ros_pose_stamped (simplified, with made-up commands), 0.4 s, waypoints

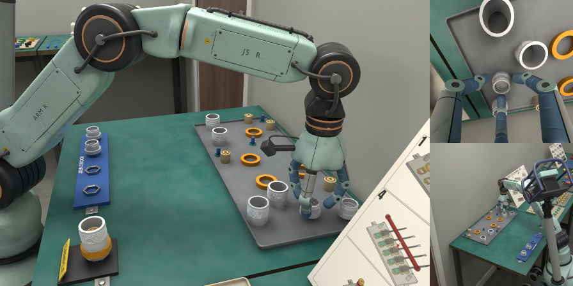R 553 -221 41, 1 1 -100, 70 71 1, 45, tips 0 -31 147, 27 15 146, -26 15 147. Base. Camera 237 -691 444, 23 86 -46, 97 -26 0
pose: {position: {x: 0.5532, y: -0.2206, z: 0.0413}, orientation: {x: 0.379, y: 0.925, z: 0.004, w: 0.002}}
gripper: {position: 0.0450}
thumb: {thumb_x: 0.0000, thumb_y: -0.0305, thumb_z: 0.1467}
index: {index_x: 0.0266, index_y: 0.0151, index_z: 0.1464}
middle: {middle_x: -0.0262, middle_y: 0.0153, middle_z: 0.1471}
base: {forward: 0.0000, left: 0.0000, turn_left: 0.000}

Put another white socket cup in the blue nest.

pose: {position: {x: 0.5532, y: -0.2206, z: 0.0411}, orientation: {x: 0.379, y: 0.925, z: 0.004, w: 0.001}}
gripper: {position: 0.0346}
thumb: {thumb_x: 0.0000, thumb_y: -0.0255, thumb_z: 0.1468}
index: {index_x: 0.0226, index_y: 0.0131, index_z: 0.1464}
middle: {middle_x: -0.0212, middle_y: 0.0123, middle_z: 0.1461}
base: {forward: -0.0001, left: 0.0001, turn_left: 0.000}
